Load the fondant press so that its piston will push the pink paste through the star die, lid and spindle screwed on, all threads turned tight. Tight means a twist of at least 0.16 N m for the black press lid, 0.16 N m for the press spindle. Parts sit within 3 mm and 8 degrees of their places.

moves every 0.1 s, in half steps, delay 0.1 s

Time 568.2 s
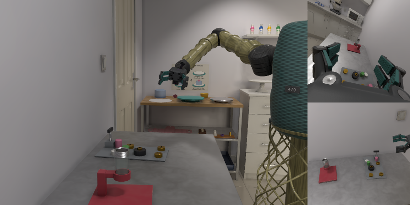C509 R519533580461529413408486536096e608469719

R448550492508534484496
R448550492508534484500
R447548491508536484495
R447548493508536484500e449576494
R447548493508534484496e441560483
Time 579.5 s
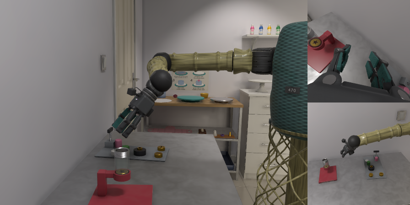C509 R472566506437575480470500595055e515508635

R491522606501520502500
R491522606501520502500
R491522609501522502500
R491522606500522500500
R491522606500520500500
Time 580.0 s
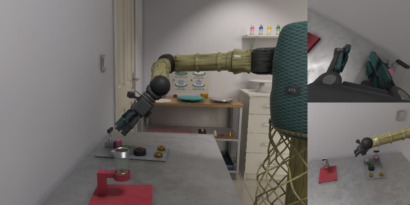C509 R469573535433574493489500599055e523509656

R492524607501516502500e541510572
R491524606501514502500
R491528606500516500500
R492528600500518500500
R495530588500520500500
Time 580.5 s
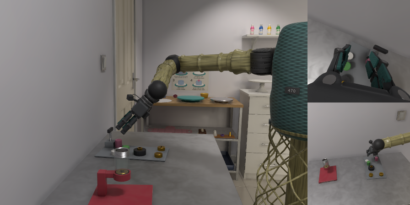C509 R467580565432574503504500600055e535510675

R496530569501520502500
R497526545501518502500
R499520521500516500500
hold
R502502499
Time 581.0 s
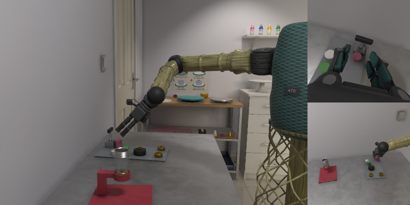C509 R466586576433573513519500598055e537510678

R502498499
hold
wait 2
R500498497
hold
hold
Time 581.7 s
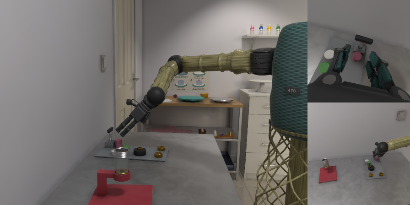C509 R466586575433573513519500598055e537510678

hold
R497504500500500500496
R493510501501502502490
R484520502
R477530503
R477532503
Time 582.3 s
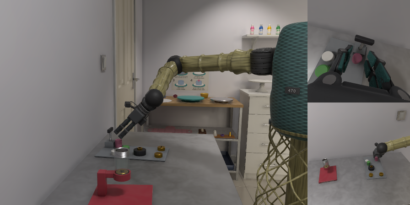C509 R462591576433573514520500598045e536511676

R481528505
R485518504
R490510503
R496504498
hold
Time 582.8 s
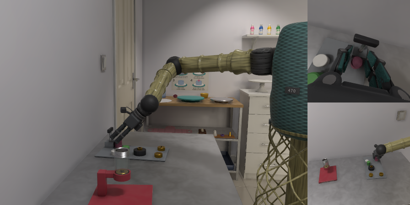C509 R459595577433573514520500598045e535512674

hold
R500498500500500500486
hold
R502500499
hold
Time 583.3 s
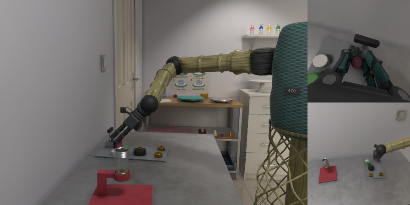C509 R459595577433573514520500598032e535512674

hold
hold
R506492498
R515482496
R526462495
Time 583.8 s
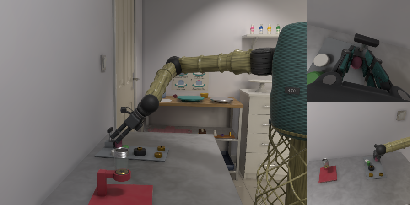C509 R460594576433573514520500598032e535512675

R533442494500498500500
R529420495500492500500
R519406492500486500500
R516406475500480500500e518484524
R516416449500474500500e504490505
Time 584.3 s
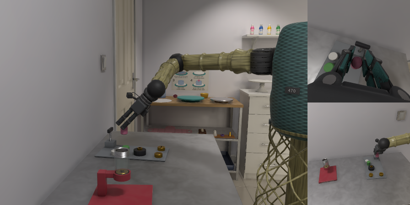C509 R467573573432573506510500600032e540507681

R517436424500476500500e482494476
R515454409500480500500
R515468399500482500500
R516478396500484500500
R514484395500486500500
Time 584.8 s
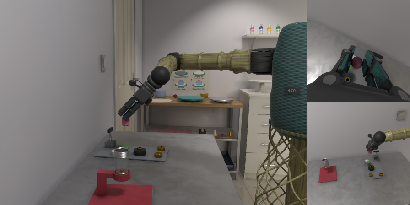C509 R471561546432573492489500599032e531506669

R514488395500486500500e455506423
R516488394500484500500e458504424
R517490395500484500500e461498424
R514488395501484502500
R516488394498484501500
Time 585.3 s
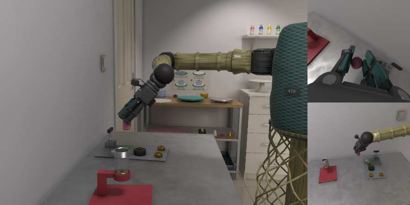C509 R474558520434573484476499597032e519505648

R516486394498482501500
R517490395500482500500
R516490396500482500500
R516490396500482500500
R516488396498484501500
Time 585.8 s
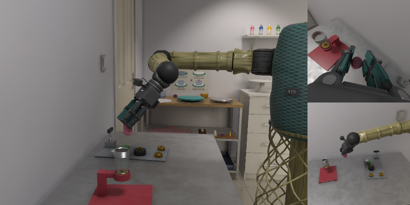C509 R478555488438573473460500591032e512503625

R516488394498484501500
R516490394500482500500
R515490399500482500500e490516422
R512490412498486501500e494520431
R510494429498488501500e498510446
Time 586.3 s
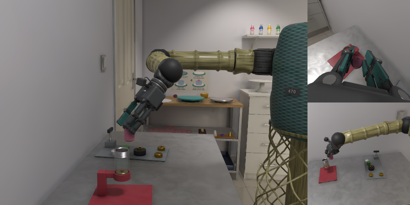C509 R482553462442573464447499585032e509504603

R507494451498492501500
R507496469500494500500
R503498488
hold
R501500502497500500500
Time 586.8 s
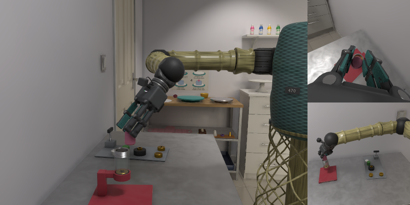C509 R483552456443573462444499583032e509504597

hold
hold
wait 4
R501500502
hold
hold
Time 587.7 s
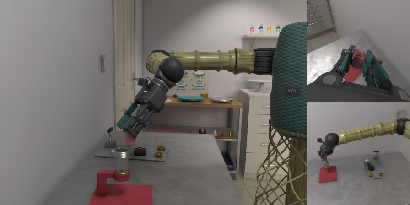C509 R483553456443573461444500583032e509504597

hold
R491500495
R479502493
R473512491502500499500
R473522491
R482528494
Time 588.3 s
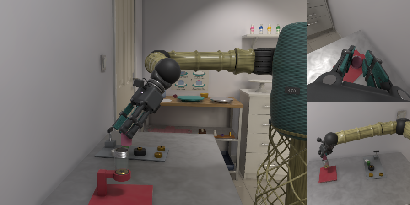C509 R478555455444573462444500583032e509505595

R493530498
R502528499
R503524500500500500522
hold
R500502500
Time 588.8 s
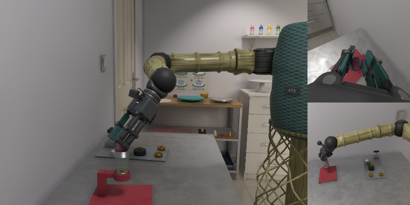C509 R476562454444574462444500583036e509508595

hold
hold
hold
R500490500
R501480504
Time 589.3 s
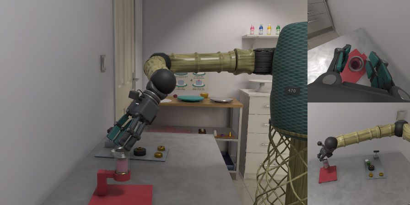C509 R476561454444574462444500583054e509507595

R495476526501506502500e500494523
R491482553500512500500e500498536
R485494578500514500500e501498560
R481506596500512500500e504502583
R479510603500510500500e508500588
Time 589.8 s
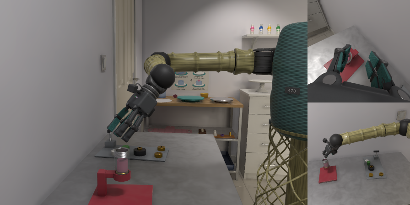C509 R473559473440573468452500588054e510506608

R482518603502508499500e512508590
R480516602502508499500
R480520602500510500500
R479520600500510500500
R480520602502510499500
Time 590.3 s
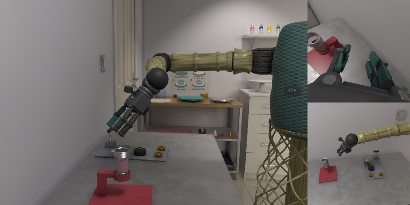C509 R468563499438573472459500591054e514507633

R480520602502512499500e527510583
R480520602500512500500
R480522602500510500500
R481524599500508500500
R481530596502510499500
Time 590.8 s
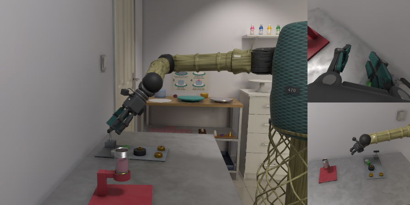C509 R463569527436574478468500595054e523509655

R481538593502512499500
R483552589500512500500
R485562578500512500500
R490564556500512500500e516520523
R496562534500512500500e506522508
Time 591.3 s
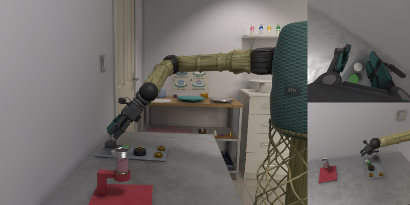C509 R458584549434574486479500598054e530511668

R498546514502508499500
R498528504502506499500
R502510499
hold
hold
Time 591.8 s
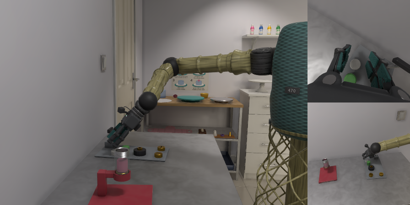C509 R458591551434574489483500599054e529514667

hold
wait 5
R500506497498500501492
R502514499
R502526499
R502532499
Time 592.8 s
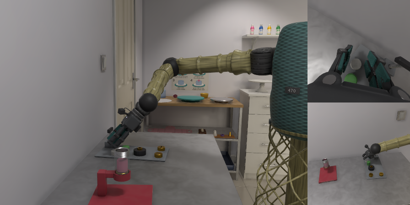C509 R458594551434574489483500599046e529514666

R500526500
R500516500
R502508499
R502502499
hold
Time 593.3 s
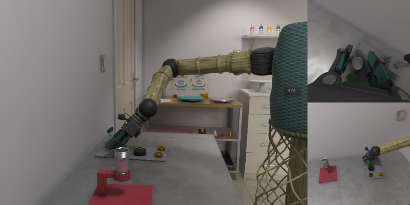C509 R458599551434574489483500599046e529516665

R502498499500500500485
hold
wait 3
R500498500500500500495
hold
hold
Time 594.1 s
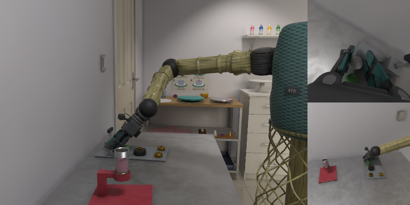C509 R458599551434574489483500599035e529516665

hold
R502490499
R502478496500498500500
R507462479500492500500
R512452460500486500500
R518446435500486500500
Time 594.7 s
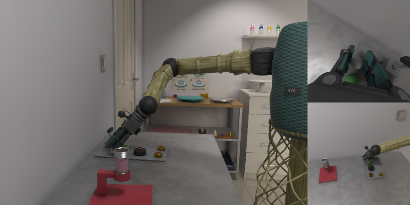C509 R459593548434574486479500598035e528513665

R523446419500486500500e478496462
R525448409503488500500e471500447
R524450410501490502500
R524452408500490500500
R526452406500490500500
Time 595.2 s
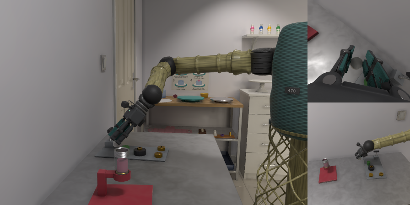C509 R464579526436574479468500595035e521512651

R526454406500490500500
R526454403500488500500e474494431
R525454405500486500500
R526454406498486501500
R526452406498486501500
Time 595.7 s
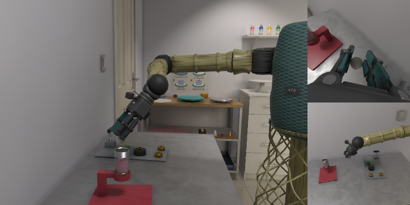C509 R471567500439574472458500591035e514508632

R526454406500488500500
R527456405500488500500
R527458405500490500500e487490421
R527462405498488501500
R526470403498486501500
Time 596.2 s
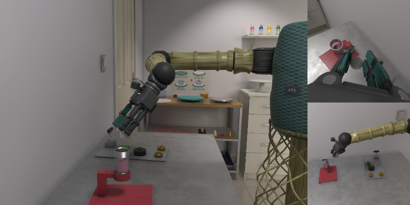C509 R478554471443574464447500585035e510504610

R522488417500484500500
R520504434500484500500
R512516460498486501500
R505520484498490501500
R502514499
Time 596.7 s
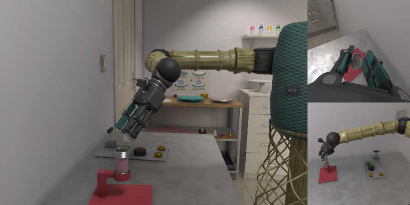C509 R482555456448574457437500577035e509504599

hold
hold
hold
R492502496502500499500
R482504494
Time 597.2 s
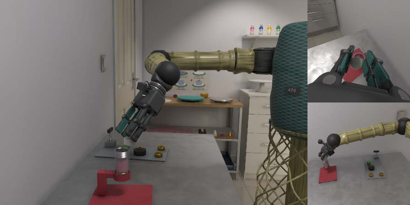C509 R482556456448574457436500577035e509504599

R475510491e500512487
R473518491
R482522494499500498500
R495518497
R502516499500500500500
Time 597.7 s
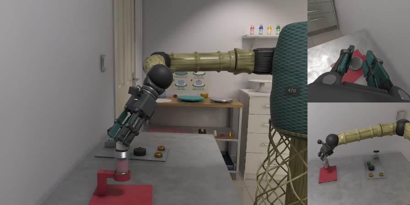C509 R476561454449575457436501577035e509507597

R502514499501500502519
R500510500
hold
hold
hold
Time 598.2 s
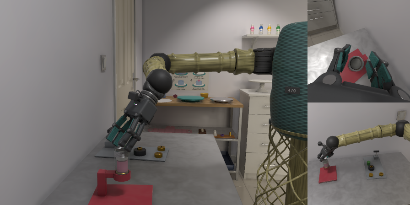C509 R476563454449575458436500577054e509508597

R502500499
hold
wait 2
R502490499
R503480500502498499500
R502478506505482496500
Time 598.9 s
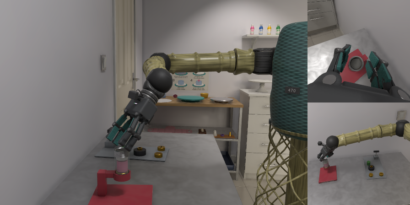C509 R476561454449575458436500577054e509507597

R504486518509464493504
R505494542513450487500e501488557
R509502567517442486505
R510512588517444489500
R511518598515450491500
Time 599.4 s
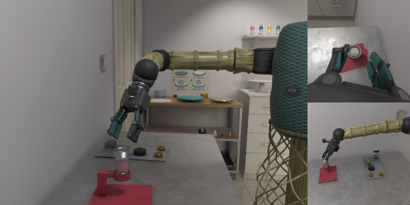C509 R478560468476584451409499542060e510503613

R510524601514458492500
R512528600513462495503
R513530601516456498500
R512530603519450498500
R512530603520446500500
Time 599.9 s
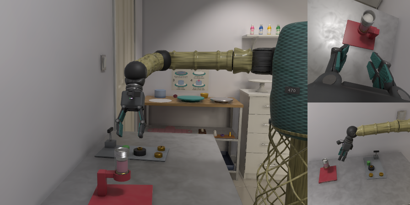C509 R482567495498591458400499502063e514504633

R512530603520444500504
R512530603521446501500
R510530601521448504500
R510530601518452506500
R510530601515458506503
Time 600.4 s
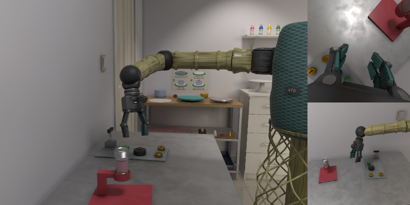C509 R484575523511597477411499454067e519504647

R512534603515458506500e526512556
R509536599515456509500
R510542594514448512500
R507544583514442515504
R505540562514446515500
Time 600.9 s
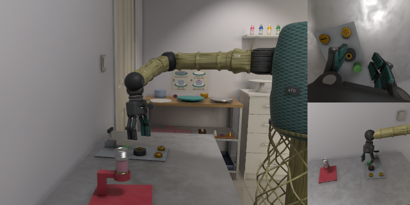C509 R487587550506600494445499416074e526506661

R503532536511454514500
R502522516509468511500
R501514504505480506500
R500506500502490503500
hold
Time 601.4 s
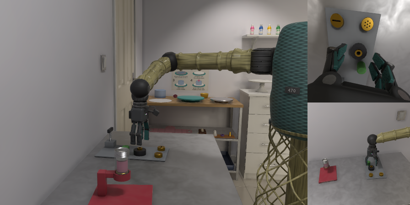C509 R487592554500600500465500406074e527506663

hold
R503504500500500500497
R503512500500500500493
R501526502
R500536500
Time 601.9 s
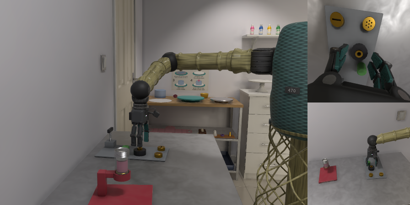C509 R487596554500600500465500406067e526507662

R500538500
R500534500
R500524500e500512500
R502514499e501512502
R502506499
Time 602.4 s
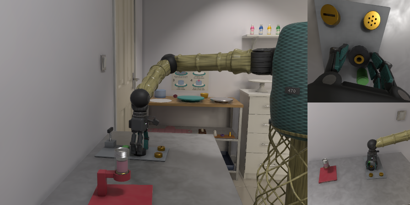C509 R487603554500600500465500406067e526510661

hold
hold
R502498499500500500483
hold
hold
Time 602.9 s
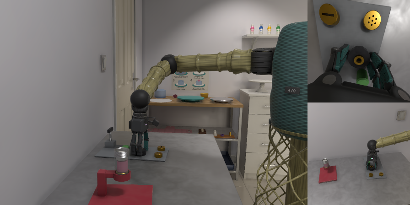C509 R487603554500600500465500406055e526510661

hold
hold
R500500500500500500494
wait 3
R502490499
R502476499500498500500
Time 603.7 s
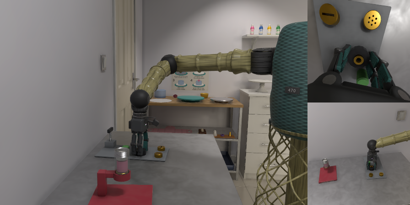C509 R487603554500600500465500406055e526509661

R501454494500488500500
R499436488500480500500
R498420471500472500500
R496414452502468499500
R494422434502468499500
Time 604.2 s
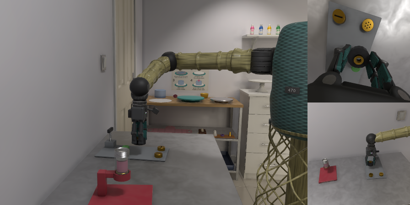C509 R486583546500600500488500401055e524504659

R492434418500468500500e467488432
R489446407500470500500
R489458405500474500500
R490464399501476502500
R491468398500476503500
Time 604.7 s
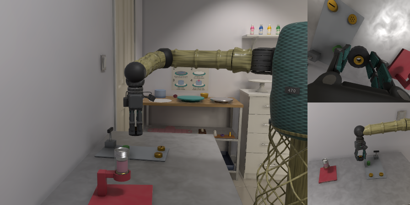C509 R483570521500600500514500401055e515499637

R490472396498474501500
R488474397500474500500
R488474397500474500500e483496404
R489472395498474501500
R490474396500476503500
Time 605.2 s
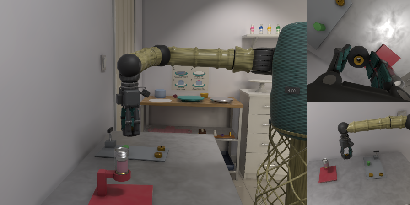C509 R479563492501600500538500408055e510497610

R490474399500476503500
R488474397498478501500
R488474397498482501500
R488478397500482503500
R490480399500478503500
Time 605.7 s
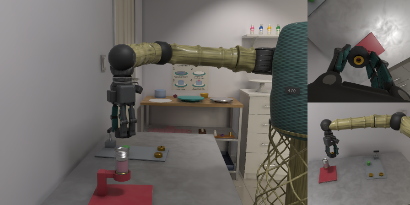C509 R476557464501600501556500417055e511494581

R491486411498476501500e516506406
R492494428498474501500
R495504458498476501500
R498506481498482501500
R499504496
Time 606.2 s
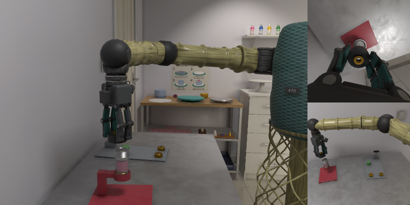C509 R474557451500600500571500430055e514495563

hold
hold
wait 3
R501500502
R500500503
hold
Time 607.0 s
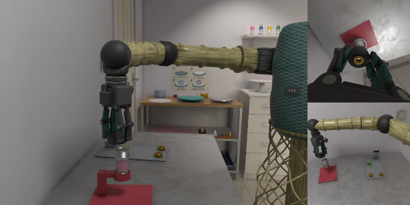C509 R474557451500600500571500430055e514495563

hold
hold
R506504505
R511510511
R516522518500498500500
